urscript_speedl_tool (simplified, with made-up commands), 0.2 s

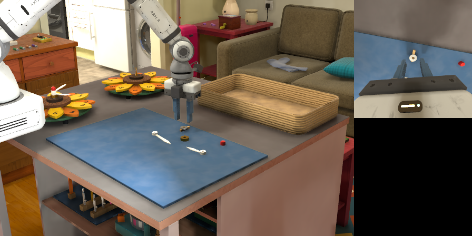R 7 570 1479, 1 100 -1, 85 -1 -53, 36. Base. Camera 625, -1 36 93, 100 2 0

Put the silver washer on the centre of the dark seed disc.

speedl(in_tool([-0.001, 0.000, 0.059, 0.00, 0.00, 0.00]), a=5)
rq_move(171)
set_base([0.000, 0.000, 0.00])
